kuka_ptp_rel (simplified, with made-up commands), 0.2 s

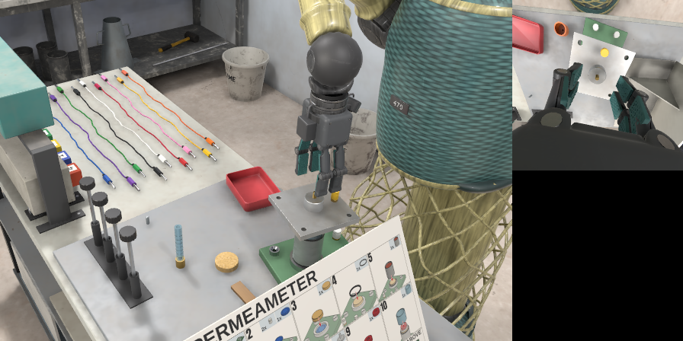R joints 142 3 54 112 -41 -53 78, 545 159 263, 0 0 -100, 6 100 0, 60. Torso joints 619. Base. Camera 1047 772 840, -41 -69 -59, -87 49 4

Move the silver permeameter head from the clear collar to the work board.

PTP_REL {A1 -1.32, A2 -0.88, A3 -1.02, A4 0.65, A5 -1.56, A6 2.14, A7 1.10}
GRIP(52.6)
